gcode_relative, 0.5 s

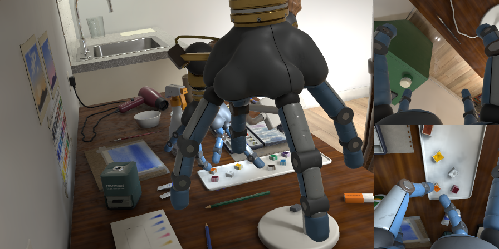R 610 75 40, 0 0 -100, 74 68 0, 22, tips 0 -20 179, 144 0 159, 1 21 179, -146 0 157. L 680 661 288, 0 0 -100, 0 -100 0, 195, tips 0 110 179, 110 0 179, 0 -110 179, -110 0 179. Base. Camera 848 1082 526, -17 -93 -34, -97 22 -12

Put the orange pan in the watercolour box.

T1 G91 G1 X0.1 Y-0.5 Z-5.2 A-0.1 B0.1 C1.5 S21.9
